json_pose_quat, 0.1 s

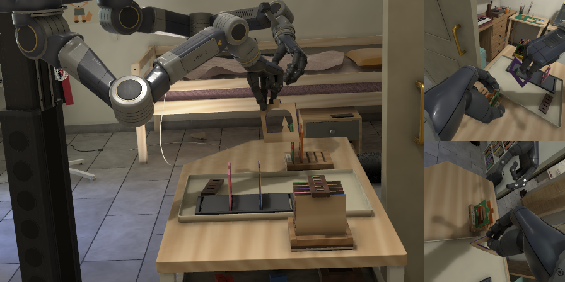R 562 28 1047, 14 -4 -99, 32 95 0, 0, tips 15 38 125, 24 52 126, 6 54 125, -10 42 56, -22 42 51. L 562 193 1085, -29 -56 -77, -90 43 3, 36, tips 15 -21 125, 23 -73 126, 7 -73 125, -10 -40 66, -21 -39 60. Base. Camera 1021 -1679 1446, -32 91 -27, 95 32 -6
{"right": {"position": [0.562, 0.028, 1.047], "rotation": [0.072, 0.161, 0.984, -0.010], "gripper": 0.000, "thumb": [0.015, 0.038, 0.125], "index": [0.024, 0.052, 0.126], "middle": [0.006, 0.054, 0.125], "ring": [-0.010, 0.042, 0.056], "little": [-0.022, 0.042, 0.051]}, "left": {"position": [0.562, 0.193, 1.085], "rotation": [0.290, 0.508, -0.793, 0.170], "gripper": 0.036, "thumb": [0.015, -0.021, 0.125], "index": [0.023, -0.073, 0.126], "middle": [0.007, -0.073, 0.125], "ring": [-0.010, -0.040, 0.066], "little": [-0.021, -0.039, 0.060]}, "base": [0.000, 0.000, 0.000]}

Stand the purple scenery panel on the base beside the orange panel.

{"right": {"position": [0.540, 0.044, 1.054], "rotation": [0.080, 0.083, 0.993, -0.006], "thumb": [0.015, 0.046, 0.122], "index": [0.023, 0.047, 0.124], "middle": [0.005, 0.051, 0.123], "ring": [-0.011, 0.042, 0.057], "little": [-0.021, 0.041, 0.052]}, "left": {"position": [0.556, 0.192, 1.095], "rotation": [0.290, 0.463, -0.823, 0.152], "little": [-0.022, -0.039, 0.060]}}
